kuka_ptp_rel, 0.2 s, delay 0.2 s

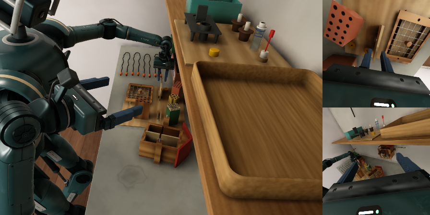R joints 22 56 49 128 -74 84 6, 341 -332 505, 78 62 -13, 61 -79 -7, 110. L joints 84 51 -91 62 -91 83 -85, 556 416 113, 0 0 -100, -99 12 0, 26. Torso joints 407. Base. Camera 352 -792 822, 14 79 -60, 99 -10 11

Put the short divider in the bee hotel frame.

L: PTP_REL {A1 -0.72, A2 -0.29, A3 -0.06, A4 -0.50, A5 -0.05, A6 -0.75, A7 -0.19}
